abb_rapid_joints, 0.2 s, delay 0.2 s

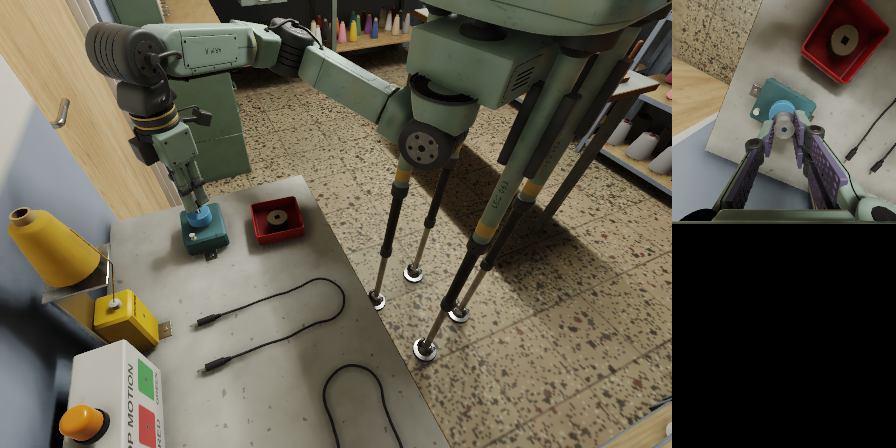R joints 75 105 -73 98 -73 104 -164, 670 -197 115, 0 0 -100, -20 98 0, 23. Torso joints 602. Base. Camera 751 318 530, -43 -51 -74, -77 64 1
MoveAbsJ [75.2,104.6,-72.8,97.9,-72.5,104.3,-164.5], vmax, fine, tool0;
g_MoveTo 23.3;
Set_torso [602.2];
Set_base [0.0,0.0,0.0];

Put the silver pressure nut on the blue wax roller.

MoveAbsJ [75.7,103.7,-73.5,98.8,-73.6,103.6,-164.5], vmax, fine, tool0;
g_MoveTo 12.6;
Set_base [0.1,0.0,0.0];
